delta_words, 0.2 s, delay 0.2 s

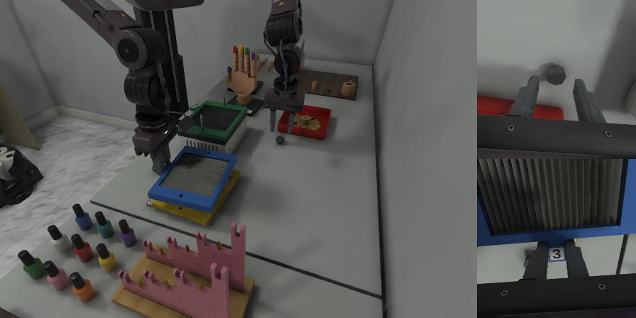R -187 430 519, 0 100 0, -29 0 -96, 19. L 132 438 717, 0 100 0, -96 0 27, 42. Base. Camera 495, 0 61 79, 100 0 0

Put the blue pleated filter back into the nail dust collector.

R right 2 up 93 away 18 tipaway 0 close 19 L up 1 away 1 tipaway 0 B500500500
